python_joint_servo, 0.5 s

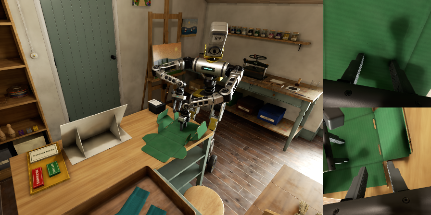R joints 74 44 -97 126 46 -77 93, 398 -118 112, 40 6 -91, -5 -99 -9, 38. L joints 71 5 -98 63 77 -73 -32, 478 -3 15, 0 -1 -100, -100 5 0, 50. Torso joints 457. Base. Camera 1580 475 845, -74 -46 -48, -55 84 4
right.servo_j([1.298, 0.761, -1.699, 2.201, 0.805, -1.346, 1.617])
right.gripper.move(0.038)
left.servo_j([1.239, 0.090, -1.714, 1.105, 1.347, -1.267, -0.551])
left.gripper.move(0.050)
torso.move(0.457)
base.move(0.000, 0.000, 0.000)

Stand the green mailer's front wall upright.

right.servo_j([1.125, 0.672, -1.900, 2.247, 0.333, -1.496, 1.856])
right.gripper.move(0.021)
left.servo_j([1.222, 0.088, -1.720, 1.094, 1.341, -1.245, -0.554])
